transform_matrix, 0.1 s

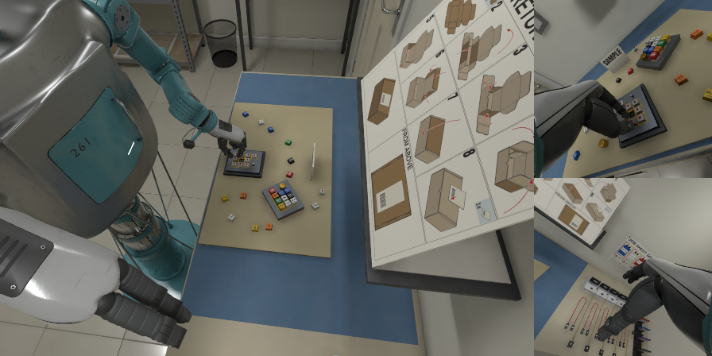R 472 -287 529, 0 0 -100, 100 0 0, 96, tips 15 -12 123, 21 106 124, 4 106 125. L 316 231 52, 0 0 -100, -91 -41 0, 1, tips 15 -35 124, 16 -58 126, 7 -43 74. Base. Camera 628 -307 818, -20 52 -83, 95 32 -3
right matrix: -0.001 1.000 -0.001 0.472 1.000 0.001 0.000 -0.287 0.000 -0.001 -1.000 0.529; gripper: 0.096; thumb: 0.015 -0.012 0.123; index: 0.021 0.106 0.124; middle: 0.004 0.106 0.125
left matrix: 0.409 -0.913 0.000 0.316 -0.913 -0.409 0.000 0.231 0.000 0.000 -1.000 0.052; gripper: 0.001; thumb: 0.015 -0.035 0.124; index: 0.016 -0.058 0.126; middle: 0.007 -0.043 0.074
base: 0.000 0.000 0.000

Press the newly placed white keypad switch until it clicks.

left matrix: 0.409 -0.913 0.000 0.316 -0.913 -0.409 0.004 0.231 -0.003 -0.002 -1.000 0.050; gripper: 0.000; thumb: 0.015 -0.039 0.124; index: 0.017 -0.051 0.125; middle: 0.007 -0.044 0.074
